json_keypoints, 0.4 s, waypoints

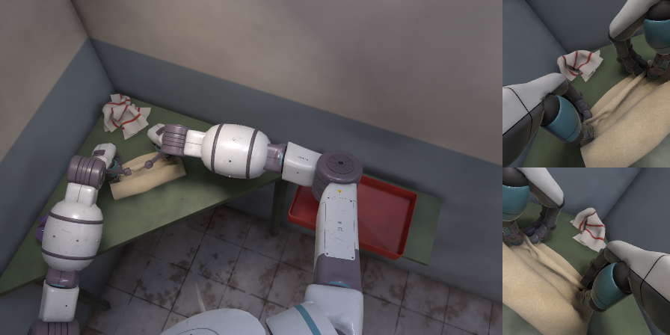R 824 -73 20, -3 -1 -100, 98 20 -3, 8, tips 22 45 153, 30 71 153, 6 74 153. L 822 96 20, -4 1 -100, -98 19 4, 10, tips 21 -43 153, 30 -72 153, 6 -74 153. Base. Camera 111 -87 1286, 40 -16 -90, -38 -92 0
{"right": {"points": [828.3, -71.5, 139.5, 810.8, -75.6, 20.1, 837.7, -70.0, 19.1], "thumb": [21.9, 44.6, 152.7], "index": [29.7, 70.9, 153.3], "middle": [5.8, 74.2, 153.4]}, "left": {"points": [827.2, 95.4, 139.8, 807.2, 99.1, 20.6, 837.1, 93.4, 19.3], "thumb": [21.4, -42.6, 153.0], "index": [30.1, -72.5, 153.3], "middle": [6.2, -74.4, 153.4]}, "base": [0.0, 0.0, 0.000]}

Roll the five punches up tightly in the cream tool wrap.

{"right": {"points": [821.4, -73.4, 136.6, 812.0, -75.6, 16.6, 831.6, -71.5, 16.7], "thumb": [23.9, 69.2, 143.6], "index": [29.8, 57.4, 148.6], "middle": [5.8, 66.0, 150.6]}, "left": {"points": [819.6, 97.2, 136.8, 810.1, 99.2, 16.8, 829.8, 95.5, 16.9], "thumb": [23.7, -68.3, 143.2], "index": [29.1, -57.3, 147.9], "middle": [6.2, -65.8, 150.7]}, "base": [-0.1, 0.1, 0.000]}
